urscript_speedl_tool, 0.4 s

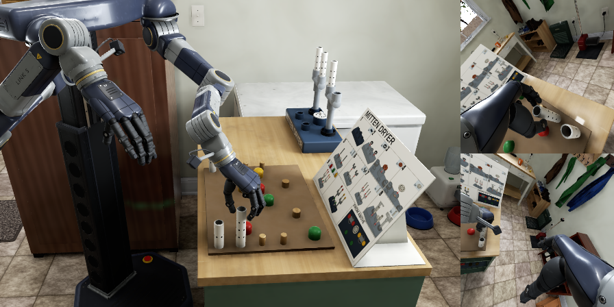R -202 387 731, 0 100 0, 86 0 -52, 96, tips 15 -12 123, 21 106 124, 4 106 125, -13 107 122, -28 104 102. L 35 634 853, 0 100 0, -90 0 43, 35, tips 15 -22 124, 23 -72 125, 6 -73 125, -10 -40 66, -21 -39 60. Base. Camera 756, 0 48 88, 100 -1 0

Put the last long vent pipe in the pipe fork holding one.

speedl(in_tool([0.000, 0.000, 0.000, 0.00, 0.00, 0.00]), a=5) # right
rq_move(0) # right
set_thumb([0.000, 0.000, 0.000]) # right
set_index([0.000, 0.000, 0.000]) # right
set_middle([0.000, 0.000, 0.000]) # right
set_ring([0.000, 0.000, 0.000]) # right
set_little([0.000, 0.000, 0.000]) # right
speedl(in_tool([0.001, 0.000, 0.009, 0.00, 0.00, 0.00]), a=5) # left
rq_move(178) # left
set_thumb([0.000, -0.009, 0.000]) # left
set_index([0.000, 0.008, 0.001]) # left
set_middle([0.000, 0.010, 0.001]) # left
set_ring([0.000, 0.000, 0.000]) # left
set_little([0.000, 0.000, 0.000]) # left
set_base([0.000, 0.000, 0.000])
